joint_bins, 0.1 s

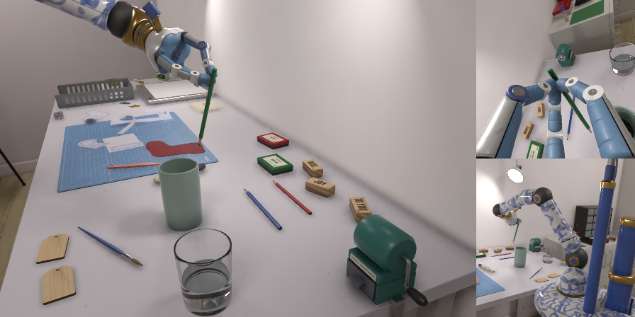R joints -3 32 -18 87 -66 64 -98, 562 -319 289, 2 -92 -38, -48 33 -81, 0, tips 0 -6 146, 7 5 147, -7 2 146. Torso joints 431. Camera 99 -801 406, 68 62 -39, 66 -75 -4

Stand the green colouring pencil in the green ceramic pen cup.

121 129 125 136 118 135 134 9 128 128 128 128 128 128 128 128 128 128
